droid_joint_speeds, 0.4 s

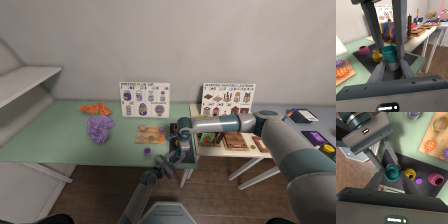R joints 67 27 -98 114 -116 82 -9, 467 -75 62, 0 0 -100, 99 15 0, 62. L joints -16 1 -24 108 -140 30 -48, 466 -74 19, 67 -67 -31, -71 -71 0, 50. Torso joints 802. Base. Camera 135 0 748, 71 1 -71, 1 -100 0

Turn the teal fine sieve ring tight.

[0.25, -0.06, -0.31, 0.00, 0.10, -0.23, -1.86, 0.51, 0.00, 0.00, 0.00, 0.01, -0.01, 0.01, 0.00, 0.68, -0.003, 0.000, 0.000, 0.000]
